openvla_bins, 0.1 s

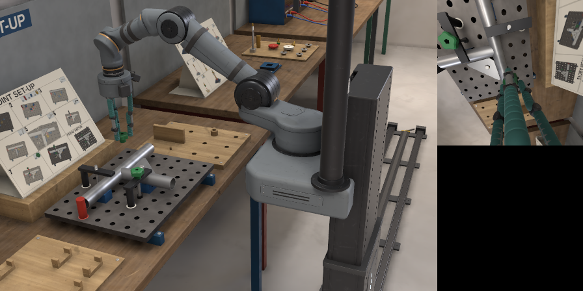R -310 -41 1762, 4 89 45, -99 8 -7, 37. Base. Camera 917, -4 -89 -45

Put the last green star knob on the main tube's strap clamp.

117 135 114 128 128 128 54 128 128 128
